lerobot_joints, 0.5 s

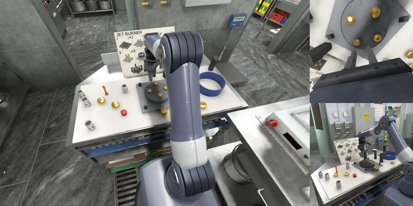R joints 0 44 62 0 74 131, 610 2 123, 1 1 -100, -76 65 0, 33. Torso joints 479. Base. Head -14 52. Camera 14 135 647, 60 -15 -79, -24 -97 0
{"j1.pos": 0.0, "j2.pos": 44.1, "j3.pos": 61.6, "j4.pos": 0.4, "j5.pos": 73.8, "j6.pos": 130.7, "grip.pos": 30, "t1.pos": 478.9, "forward.pos": 0.0, "left.pos": 0.0, "turn_left.pos": 0.0, "pan.pos": -14.0, "tilt.pos": 52.1}

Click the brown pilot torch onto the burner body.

{"j1.pos": -9.6, "j2.pos": 45.9, "j3.pos": 55.4, "j4.pos": 0.7, "j5.pos": 78.3, "j6.pos": 121.9, "grip.pos": 30, "t1.pos": 478.9, "forward.pos": 0.0, "left.pos": 0.0, "turn_left.pos": 0.0, "pan.pos": -13.9, "tilt.pos": 52.0}
